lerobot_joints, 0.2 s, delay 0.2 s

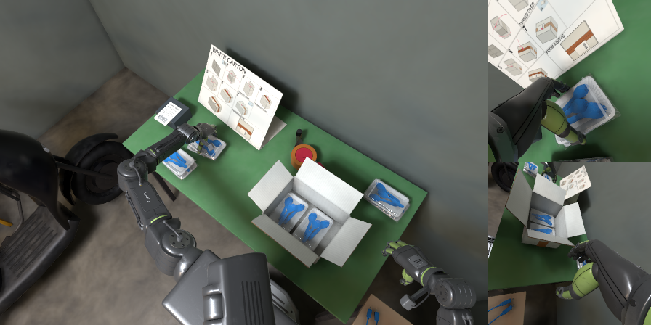R joints 45 67 -28 112 98 -79 -24, 421 -274 269, 0 1 -100, 50 87 1, 71, tips 15 4 124, 21 89 126, 4 90 125, -13 91 122, -28 92 108. L joints 55 75 -80 70 79 -33 4, 479 586 48, -9 12 -99, -99 -10 8, 96, tips 15 14 122, 21 -103 125, 4 -107 124, -13 -100 122, -28 -100 104. Torso joints 451. Base. Camera 47 -91 1311, 32 34 -89, 63 -77 -7
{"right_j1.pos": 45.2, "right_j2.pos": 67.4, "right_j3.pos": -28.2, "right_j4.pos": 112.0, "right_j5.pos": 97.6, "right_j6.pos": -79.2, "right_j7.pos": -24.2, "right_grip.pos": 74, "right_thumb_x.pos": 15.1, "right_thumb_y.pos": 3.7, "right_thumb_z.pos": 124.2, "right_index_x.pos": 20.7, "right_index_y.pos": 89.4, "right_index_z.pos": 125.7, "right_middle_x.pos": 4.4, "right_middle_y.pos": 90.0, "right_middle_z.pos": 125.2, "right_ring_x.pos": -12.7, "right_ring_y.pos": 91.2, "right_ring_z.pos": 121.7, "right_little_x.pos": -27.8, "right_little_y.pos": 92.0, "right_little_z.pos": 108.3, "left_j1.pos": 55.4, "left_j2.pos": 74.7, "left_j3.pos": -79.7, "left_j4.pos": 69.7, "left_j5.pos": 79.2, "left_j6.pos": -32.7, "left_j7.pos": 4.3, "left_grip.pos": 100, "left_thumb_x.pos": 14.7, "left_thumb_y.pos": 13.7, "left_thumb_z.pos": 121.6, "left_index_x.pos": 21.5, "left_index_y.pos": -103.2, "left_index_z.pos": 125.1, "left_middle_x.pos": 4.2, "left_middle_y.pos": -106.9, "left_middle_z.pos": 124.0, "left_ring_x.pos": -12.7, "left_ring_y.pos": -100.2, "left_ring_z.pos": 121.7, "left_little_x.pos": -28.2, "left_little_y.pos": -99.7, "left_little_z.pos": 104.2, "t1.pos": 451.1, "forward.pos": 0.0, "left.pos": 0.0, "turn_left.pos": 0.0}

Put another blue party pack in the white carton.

{"right_j1.pos": 45.2, "right_j2.pos": 67.5, "right_j3.pos": -28.1, "right_j4.pos": 112.0, "right_j5.pos": 97.6, "right_j6.pos": -79.2, "right_j7.pos": -24.2, "right_grip.pos": 75, "right_thumb_x.pos": 15.3, "right_thumb_y.pos": 3.9, "right_thumb_z.pos": 124.1, "right_index_x.pos": 20.7, "right_index_y.pos": 89.6, "right_index_z.pos": 125.6, "right_middle_x.pos": 4.4, "right_middle_y.pos": 90.2, "right_middle_z.pos": 125.2, "right_ring_x.pos": -12.7, "right_ring_y.pos": 91.0, "right_ring_z.pos": 121.7, "right_little_x.pos": -27.9, "right_little_y.pos": 92.7, "right_little_z.pos": 107.6, "left_j1.pos": 60.2, "left_j2.pos": 79.5, "left_j3.pos": -76.0, "left_j4.pos": 75.8, "left_j5.pos": 78.5, "left_j6.pos": -41.2, "left_j7.pos": 4.5, "left_grip.pos": 93, "left_thumb_x.pos": 14.8, "left_thumb_y.pos": 9.2, "left_thumb_z.pos": 122.5, "left_index_x.pos": 21.1, "left_index_y.pos": -97.6, "left_index_z.pos": 127.0, "left_middle_x.pos": 4.3, "left_middle_y.pos": -106.7, "left_middle_z.pos": 124.0, "left_ring_x.pos": -12.7, "left_ring_y.pos": -100.2, "left_ring_z.pos": 121.6, "left_little_x.pos": -28.2, "left_little_y.pos": -99.7, "left_little_z.pos": 104.2, "t1.pos": 451.2, "forward.pos": 0.1, "left.pos": 0.0, "turn_left.pos": 0.0}
